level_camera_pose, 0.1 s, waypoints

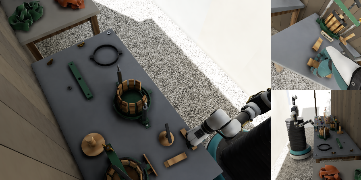R 289 1086 278, 0 100 0, -86 0 -51, 14, tips 15 27 124, 15 69 125, 6 43 74, -9 40 66, -21 39 59. Base. Camera 1104, -1 87 48, 100 1 0
R572772319500600500414500449014t500500500i500500500m500500500r500500500l500500500 B500500500

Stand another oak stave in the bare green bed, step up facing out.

R572772319500600500414500448012t500502500i500499500m500500499r499500499l501500500 B501500500
